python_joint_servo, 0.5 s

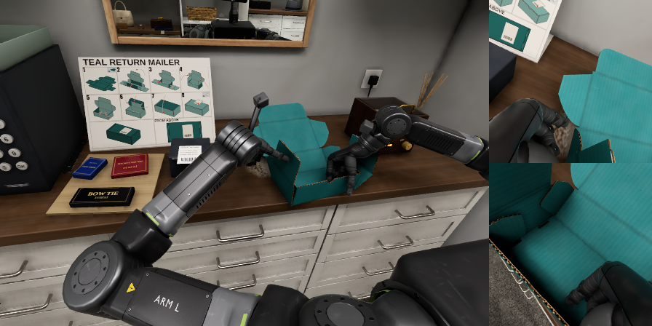R joints 90 37 -74 102 90 -76 44, 459 -50 28, -43 18 -88, 82 48 -31, 35, tips 16 10 127, 16 75 129, 7 45 63, -10 43 56, -22 42 51. L joints 69 55 -46 120 62 -67 107, 528 141 111, 20 -80 -56, -88 -40 25, 66, tips 17 9 123, 15 -100 125, 6 -44 74, -10 -40 66, -21 -39 60. Torso joints 214. Base. Camera -15 356 485, 79 -21 -58, -22 -97 6
right.servo_j([1.569, 0.647, -1.287, 1.786, 1.576, -1.326, 0.768])
right.gripper.move(0.035)
right.move_thumb(0.016, 0.010, 0.127)
right.move_index(0.016, 0.075, 0.129)
right.move_middle(0.007, 0.045, 0.063)
right.move_ring(-0.010, 0.043, 0.056)
right.move_little(-0.022, 0.042, 0.051)
left.servo_j([1.207, 0.964, -0.807, 2.093, 1.087, -1.169, 1.873])
left.gripper.move(0.066)
left.move_thumb(0.017, 0.009, 0.123)
left.move_index(0.015, -0.100, 0.125)
left.move_middle(0.006, -0.044, 0.074)
left.move_ring(-0.010, -0.040, 0.066)
left.move_little(-0.021, -0.039, 0.060)
torso.move(0.214)
base.move(0.000, 0.000, 0.000)

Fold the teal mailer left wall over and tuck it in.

right.servo_j([1.556, 0.640, -1.301, 1.777, 1.584, -1.336, 0.763])
right.move_thumb(0.015, 0.011, 0.127)
right.move_index(0.016, 0.082, 0.128)
right.move_middle(0.007, 0.044, 0.063)
right.move_ring(-0.011, 0.042, 0.056)
right.move_little(-0.021, 0.041, 0.051)
left.servo_j([1.253, 0.881, -0.815, 1.884, 1.327, -1.327, 1.920])
left.gripper.move(0.063)
left.move_thumb(0.018, 0.004, 0.124)
left.move_index(0.015, -0.102, 0.125)
left.move_middle(0.006, -0.044, 0.075)
left.move_ring(-0.010, -0.040, 0.067)
left.move_little(-0.021, -0.039, 0.059)
